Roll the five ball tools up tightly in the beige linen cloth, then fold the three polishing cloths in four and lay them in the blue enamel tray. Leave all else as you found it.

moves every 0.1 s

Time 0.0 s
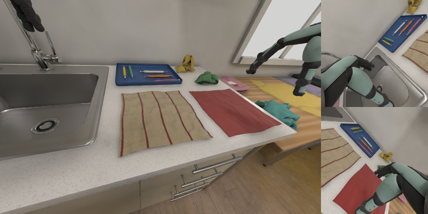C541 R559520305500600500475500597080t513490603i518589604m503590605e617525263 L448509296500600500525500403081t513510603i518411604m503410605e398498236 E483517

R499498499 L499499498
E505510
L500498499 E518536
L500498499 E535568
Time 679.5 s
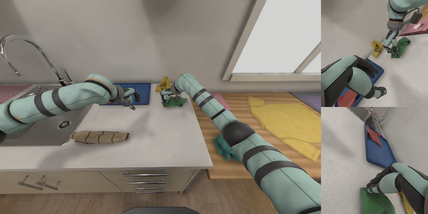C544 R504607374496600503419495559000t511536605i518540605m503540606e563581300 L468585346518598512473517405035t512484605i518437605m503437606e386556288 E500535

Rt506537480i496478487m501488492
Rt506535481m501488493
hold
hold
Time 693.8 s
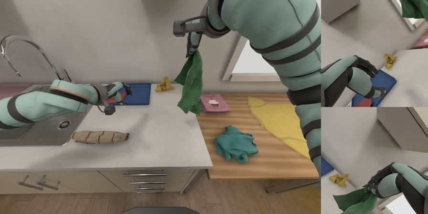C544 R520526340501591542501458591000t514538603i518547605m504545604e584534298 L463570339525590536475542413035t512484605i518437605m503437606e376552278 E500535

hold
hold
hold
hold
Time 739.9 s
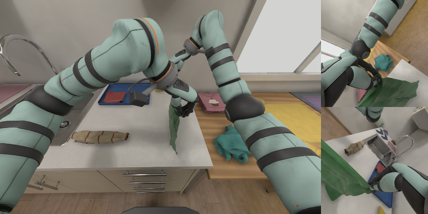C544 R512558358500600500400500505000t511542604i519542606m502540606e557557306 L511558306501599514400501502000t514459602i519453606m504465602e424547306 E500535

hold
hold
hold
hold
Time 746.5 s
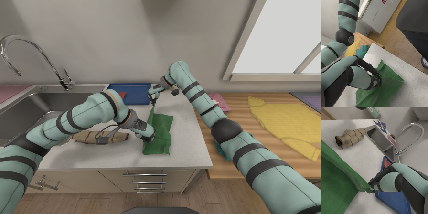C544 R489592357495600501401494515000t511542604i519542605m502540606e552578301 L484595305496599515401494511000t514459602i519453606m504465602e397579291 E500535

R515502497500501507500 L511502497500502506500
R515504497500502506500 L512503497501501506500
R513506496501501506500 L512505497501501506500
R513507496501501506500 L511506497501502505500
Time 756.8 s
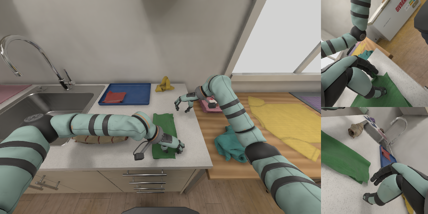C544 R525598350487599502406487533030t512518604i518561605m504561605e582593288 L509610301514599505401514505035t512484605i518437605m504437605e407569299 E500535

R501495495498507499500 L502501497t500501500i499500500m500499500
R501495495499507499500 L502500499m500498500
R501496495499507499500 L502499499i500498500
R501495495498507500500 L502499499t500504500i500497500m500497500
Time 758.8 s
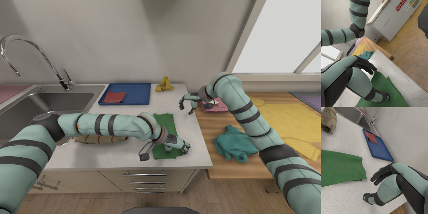C544 R528592343491600497431496572031t512518604i518561605m504561605e591590285 L513610301514599505401514505054t513494605i518428605m504426605e411569301 E500535

R493502495500492496500 L499495499499500499500t500493500i500506500m500504500
R487505493499486494500 L498492499497501498500m500504500
R484506491499484493500 L497491499497501497500t500499500i500501500m500502500
R484506491499483493500 L496491500497500498500t500503500i500497500m500499500
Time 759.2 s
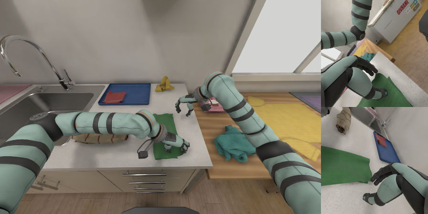C544 R523594340500600495419503559031t512518604i518561605m504561605e588588288 L512608301516599502401516505043t513488605i518433605m504431605e409568301 E500535

R484506491499483493500e484498509 L493494499498500499500t500505500i500495500
R485506491499483493500e483498509 L490497499t500504500i500497500
R485506490499483493500 L488498499t500502500
R485506491499484493500 L488499498t500500499
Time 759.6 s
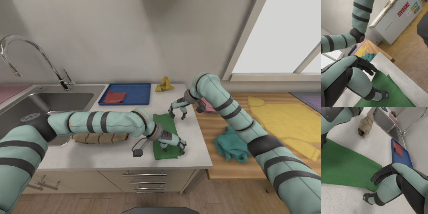C544 R517598337512599495407514535031t512518604i518561605m504561605e582586292 L508607301517598500402517505050t513492605i518429605m504429605e405567299 E500535

R488508494500490496500 L488499499t500495500i500503500m500501500
R493509497 L489498499t500498500i500502500m500502500
R495509498500500500500 L489498499t500496500i500502500
R495510498 L490499499t501491499i500506499m500504500
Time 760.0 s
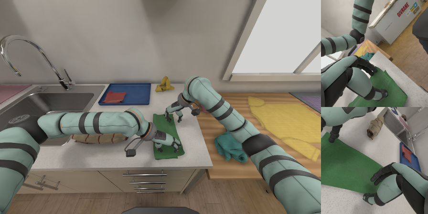C544 R513602335517599496405517527031t512518604i518561605m504561605e579588293 L503607301517598500402517505045t513489604i518431605m504430605e400567297 E500535

R495510498 L494501499t500501500i500501500m500501500
R495509498 L498502499t500503500i500499500
R497508498 L500503499
R499506499 L500503499
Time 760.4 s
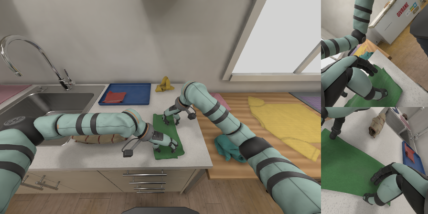C544 R511607335517598495405517527031t512518604i518561605m504561605e577591291 L501608301517598500402517505044t513489604i518433605m504432605e399567296 E500535

R500504499 L500503499
R500504499e496506497 L500503499
R500504499e496507497 L500503499
R500504498 L499503498
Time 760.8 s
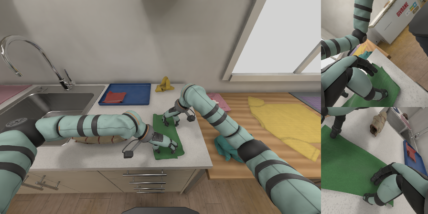C544 R511610335516599495405517527031t512518604i518561605m504561605e576593290 L501610301517598500402517505045t513489604i518432605m504432605e399569296 E500535

R500502498 L498501498
R499499498 L497499499
R498499497 L496499499
R498499497 L495499498
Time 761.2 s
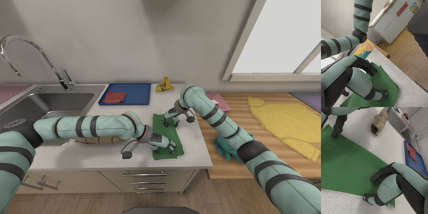C544 R510611335517599496405517527031t512518604i518561605m504561605e576594290 L500611301517598500402517505044t513489604i518432605m504432605e398569295 E500535

R499499497 L496499498
R499498497 L496499498
R498498497 L496499498
R498499497 L496499498
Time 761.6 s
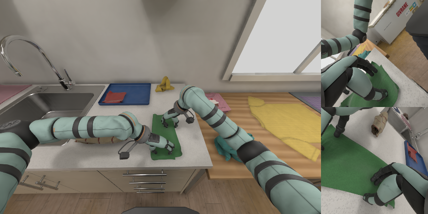C544 R510611334517599496405517527031t512518604i518561605m504561605e576594290 L498611301517598500402517505044t513489604i518432605m504432605e396569294 E500535

R499499497 L495499498
R499498497 L495499498
R498498497 L496499499t500501500
R498499497 L496498499
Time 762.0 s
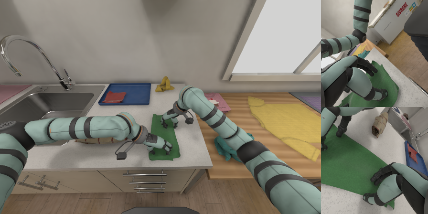C544 R509611333517599496405517527031t512518604i518561605m504561605e576594290 L496611301517598500402517505044t513489604i518432605m504432605e394568292 E500535

L496498498
R499498497 L496499498
R498498497 L496499499
R498499497 L496499499
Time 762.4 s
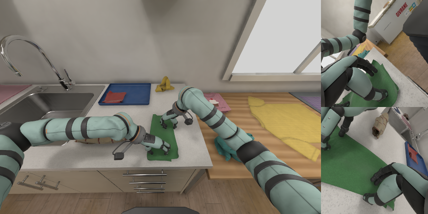C544 R508611332517599496405517527031t512518604i518561605m504561605e576594290 L494611300517598500402517505045t513489604i518432605m504432605e392568291 E500535

hold
hold
hold
R501495500 L501495498
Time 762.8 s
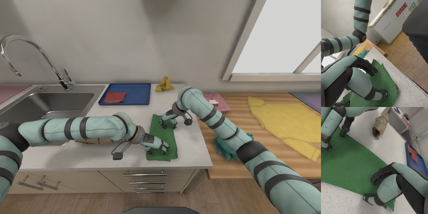C544 R508611332517599495405517527031t512518604i518561605m504561605e576594290 L493610300517599500402517505045t513490604i518432605m504432605e392568291 E500535

R501492500 L501492498
R500491500 L501491499
R500491501 L502491499t500498500i500501500m500502500
R502493506500497502500 L508493499501500502500t500495500i500503500m500501500
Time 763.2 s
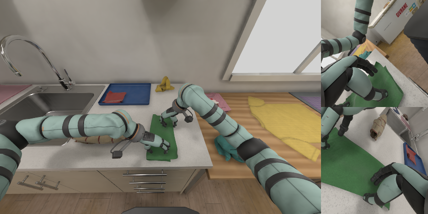C544 R508607333516599496405517526031t512518604i518561605m504561605e576592291 L494607300517599500402517505044t513489604i518433605m504432605e392566292 E500535

R504494512501495505500 L514495500502500505500t500498500i500502500m500502500
R505495515501494506500 L516496501502500506500t500496500i500502500
R505496515501494506500t500499500i500501500m500501500 L517496500502500506500t500491499i500506500m500504500
R504496514502494505500 L516496500502500505500t500500501i500501500m500500501
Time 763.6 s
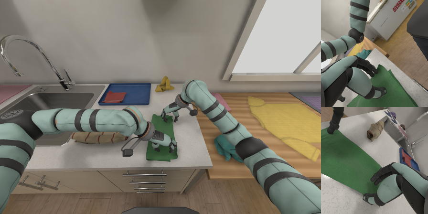C544 R510606340508600498402508518032t512517604i518562605m504562605e575592292 L501606301508600503400508505033t513482604i518437605m504435605e400562298 E500535

R504495514502494505500e492501502 L515496499502500505500t500495500i500504500m500502500
R504495514501494506500 L515495499502500505500t500501500i500501500m500502500
R504496514501494505500 L515495500502499505500t500497500i500503500
R502498511501497503500 L513498499502500503500t500501500i500499500m500502500
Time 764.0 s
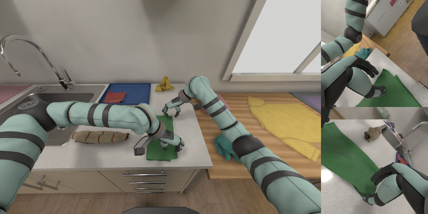C544 R511605346501600500400501509032t512517604i518562605m504562605e572591293 L507605301501600505400501505031t513482604i518439605m504437605e410558303 E500535

R501500506 L511500499501500501500i500499500m500502500
R501501504 L509500498i500499500
R500501504 L508501498
R500501505 L509501499i500501500
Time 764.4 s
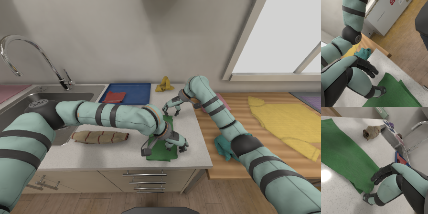C544 R511606349500600500400500509032t512517604i518562605m504562605e571591293 L511606301500600506400500505031t513482604i518438605m504438605e415558304 E500535

R501501505 L509500498
R501500502 L505500498
L501499499
hold
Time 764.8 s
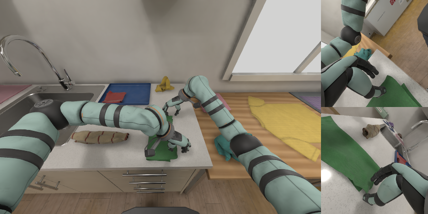C544 R512606350500600500400500509032t512517604i518562605m504562605e570590294 L513606301500600506400500505031t513483604i518439605m504439605e417559305 E500535

hold
R500499499
hold
R500501499 L500501499
R499504498 L500506499500500499500
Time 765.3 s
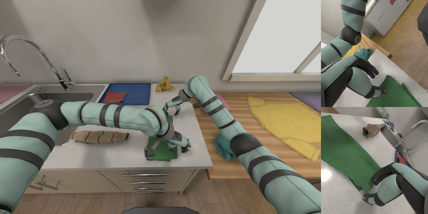C544 R512607351500600500400500509032t512517604i518562605m504562605e570590294 L513607301501600506400500505031t513483604i518439605m504439605e417559305 E500535

R499506497 L499509499500500497500
R500506497 L498509499
R500505498 L499507498500500498500
R500503499 L500504498
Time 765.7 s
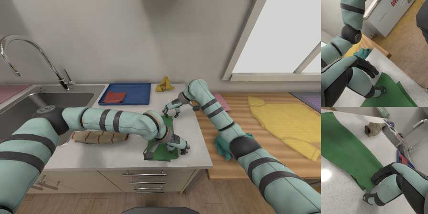C544 R512610350500600500400500509032t512517604i518562605m504562605e570592292 L513611301504600506400504505031t513483604i518439605m504439605e416564304 E500535

R500502499 L500503499
R500502499 L500503499
R499501499t500501500m500499500 L499501499t500498500i500501500
R498499499t501506499i500497499m500498499 L498501499t500492498i500505499m500502499
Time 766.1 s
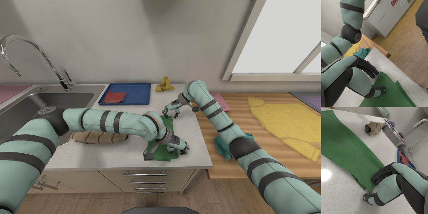C544 R512612350500600500400500509032t512517604i518562605m504562605e570593292 L513612301504600506400504505031t513482604i518439605m504439605e415565304 E500535

R498499499t500502500i500499500m500498500 L498501499t500496500i500504500m500505500
R498499499t500503500i500497500m500496500 L498500500t501492499i500505499m500503500
R498498499t500502501i500497501m500496501 L498500500t500501501i500500501m500500501
R498498499t500503500m500496500 L498500499t500501500i500500501m500501500
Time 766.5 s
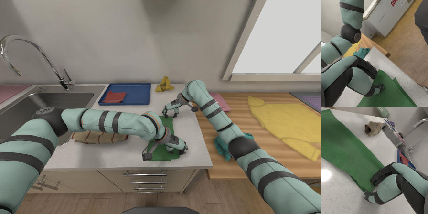C544 R511611350500600500400500509024t513521604i518558605m504557605e569593293 L512612301504600506400504505021t513476604i518444605m504442605e415565303 E500535

R498499499t500504500i500496500m500495500 L497500499t501495499i500504499m500503499
R497499499t500504500i500495500 L497500499t500501501i500503500m500502500
R497499499t501511497i500493498m500496499 L497499499t500500501i500505500m500504500
R497499499t502522492i500486495m500493497 L497499499t500500501m500504500
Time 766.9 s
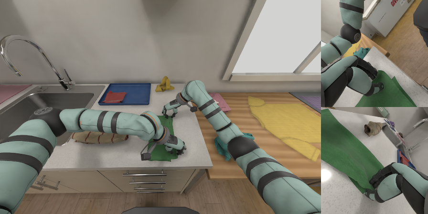C544 R510612350500600500400500509014t513526604i518553605m504553605e568593293 L511612301504600506400504505015t513473603i518447605m504444605e414565303 E500535

Rt503529486i499481492m500490495 Lt500499501i500505500m500505500
R498498499t503521489i499486494 L498500499t500499501m500504500
R497498499 L497500499t500498501i500505500m500504500
R497498500t503518491i501485494m501493498 L497500499t500498501i500505500m500505500
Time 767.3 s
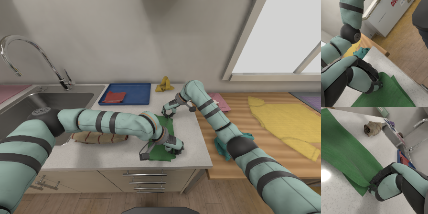C544 R508612350500600500400500509000t514537601i517549603m503549603e568593293 L510612301504600506400504505005t512469604i518453606m504451605e412565303 E500535

Rt503519491 L498500499t500498501i500506500
R499499499t502519490i499484493m500492497 Lt500497500i500506499m500505500
Rt500521489i495484493m500491496 L499500499t500496500i500507498m500505500
Lt500495500i500507498m500505500
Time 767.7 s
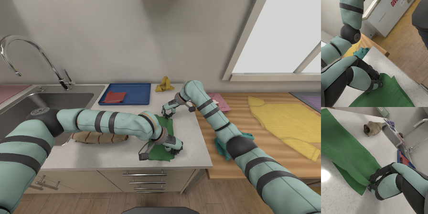C544 R508612350500600500400500509000t514539600i520548604m503546603e567593293 L509612301504600506400504505000t512468605i518456606m504454606e412565303 E500535

Ri495483493m501494498 Lt500499500m500507499
Ri498482492 Li499502499m500508498
Ri500481491m501493497 Lt501488496i498507497m500505497
Rt503519490 Lt503475490i498514494m500508495
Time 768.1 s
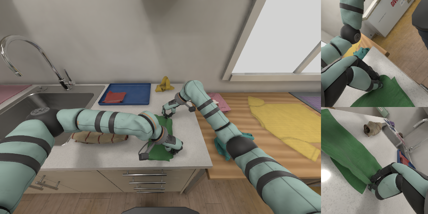C544 R508612351500600500400500509000t515539600i518549605m504545603e567593293 L509612301504600506400504505000t512469605i517459605m503456606e412565303 E500535

Ri497481491m500493497 Lt505465482i498520489m501511492
Lt506464481i498521488m501512493
R500497499i499480491 L499499499t506467482m502512493
R500494498t502520489 L499496498t505471484
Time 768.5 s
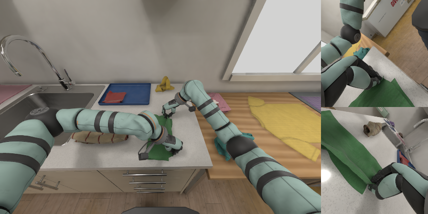C544 R508611350500600500400500509000t514539601i518549605m504544604e567592293 L509611301504600506400504505000t510461603i518460605m505456606e412564302 E500535

R499491498 L498492498i497521488
R499489498i498479490m500493496 L498490497
R498489497500500499500 L497489496i498513492
R496489497500500497500 L495489497500501498500
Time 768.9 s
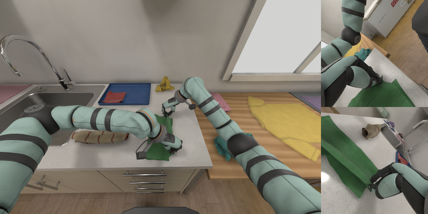C544 R507607350501600500400501509000t514540601i519549605m503540601e568591294 L508607300505600506400504505000t510458602i517467602m504455606e411562302 E500535

R495490497500500496500t502520489m501497499 L493489498500500496500
R494490496500500496500 L492489497500500495500
R495489496500500495500e492492505 L492489497500500495500
R495489496500500495500m500496498 L493489497500500495500
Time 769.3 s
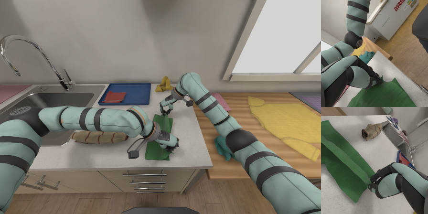C544 R505603349508600500401508509000t515541601i520549605m504540602e566587296 L505603300512599506401512505000t510458602i517467602m504455606e405561300 E500535

R495489496500500496500 L493489497501500496500
R495490496500500496500 L493489497500500496500
R494489496500500496500 L493489497500500496500
R492490497500500496500 L490490497500500496500
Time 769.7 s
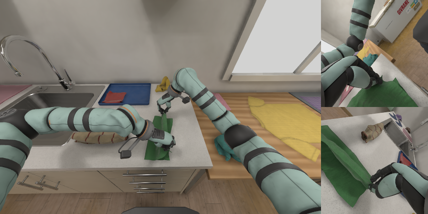C544 R503600347514599500401514509000t515541601i520549605m504540602e564583299 L502599299517598506402517505000t510458602i517467602m504455606e399561297 E500535

R491490497500500496500 L489490497500500496500
R491490496500500497500 L488491497500500497500
R491490496500500497500 L488490497500501497500
R491490497500500497500 L489490497500500497500
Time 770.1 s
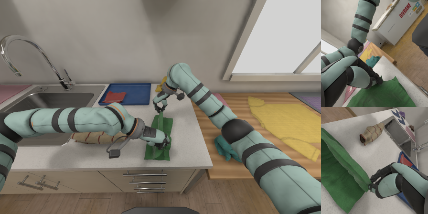C544 R499595346520598500402520509000t515541601i520549605m504540602e561578301 L496595298523597506403523505000t510458602i517467602m504455606e392559293 E500535

R492491497500500497500 L489491497500500497500
R492490497500500497500 L489491498500500497500
R493492497501500497500 L491492498500500497500
hold
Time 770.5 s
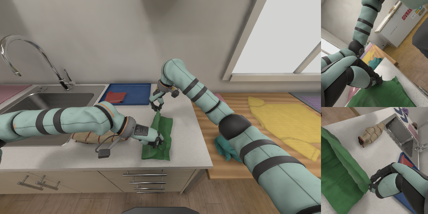C544 R495592346525597500403524509000t515541601i520549605m504540602e558574303 L492592298528596506404528505000t510458602i517467602m504455606e386558288 E500535

R500497498
hold
hold
hold
